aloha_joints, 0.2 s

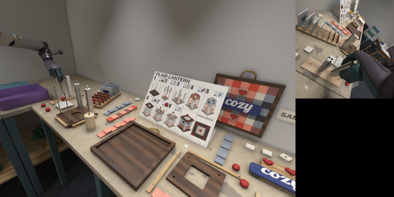R joints -62 81 -38 27 9 100 128, 494 441 162, 0 0 -100, 14 -99 0, 19, tips 16 30 125, 24 64 125, 6 63 126, -10 41 57, -21 41 52. Torso joints 777. Base. Camera 239 -646 466, 67 62 -41, 69 -72 4
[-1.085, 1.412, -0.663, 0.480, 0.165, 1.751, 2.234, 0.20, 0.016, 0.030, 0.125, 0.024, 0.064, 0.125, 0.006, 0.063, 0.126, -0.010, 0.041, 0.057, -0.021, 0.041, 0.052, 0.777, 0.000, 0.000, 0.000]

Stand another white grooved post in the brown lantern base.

[-1.083, 1.413, -0.663, 0.475, 0.165, 1.754, 2.233, 0.04, 0.017, 0.050, 0.119, 0.023, 0.056, 0.122, 0.006, 0.053, 0.122, -0.010, 0.043, 0.056, -0.021, 0.041, 0.051, 0.777, 0.000, 0.000, 0.000]
